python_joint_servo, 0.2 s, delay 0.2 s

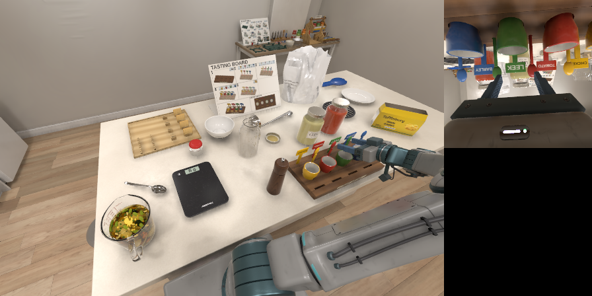R joints 110 49 38 89 48 53 62, 303 -572 126, 90 0 -43, -1 100 -1, 69. Torso joints 536. Base. Head -24 44. Camera -2 116 642, 66 -29 -69, -41 -91 0
arm.servo_j([1.922, 0.862, 0.657, 1.547, 0.846, 0.924, 1.083])
arm.gripper.move(0.069)
torso.move(0.536)
base.move(0.000, 0.000, 0.000)
head.move(-0.418, 0.767)

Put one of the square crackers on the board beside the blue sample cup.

arm.servo_j([1.781, 0.727, 0.669, 1.544, 0.742, 0.903, 1.171])
arm.gripper.move(0.029)
torso.move(0.538)
